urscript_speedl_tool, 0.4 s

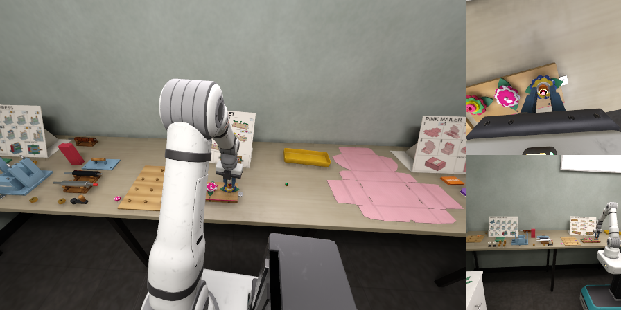R -15 626 552, 0 100 0, 97 0 -24, 24. Base. Head -82 39. Camera 684, 0 63 78, 100 0 0

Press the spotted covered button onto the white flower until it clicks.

speedl(in_tool([-0.010, -0.031, -0.059, 0.00, 0.00, 0.00]), a=5)
rq_move(173)
set_base([0.000, 0.000, 0.000])
set_head([0.00, 0.00])
